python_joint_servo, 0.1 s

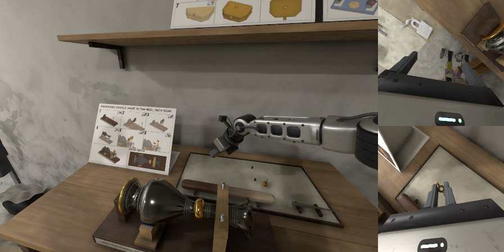R joints 99 40 -112 71 -78 41 1, 652 -229 106, 51 27 -82, 46 -89 0, 16. L joints 148 57 -123 102 -59 101 -141, 380 299 308, 0 0 -100, 0 -100 0, 110. Torso joints 395. Base. Camera 131 -18 464, 90 -17 -39, -19 -98 0
right.servo_j([1.728, 0.700, -1.963, 1.240, -1.370, 0.721, 0.015])
right.gripper.move(0.016)
left.servo_j([2.575, 1.003, -2.148, 1.786, -1.024, 1.770, -2.454])
left.gripper.move(0.110)
torso.move(0.395)
base.move(0.000, 0.000, 0.000)

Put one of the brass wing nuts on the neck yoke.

right.servo_j([1.842, 0.864, -1.973, 1.511, -1.323, 0.782, -0.096])
right.gripper.move(0.000)
left.servo_j([2.577, 1.001, -2.147, 1.782, -1.022, 1.773, -2.455])
torso.move(0.393)
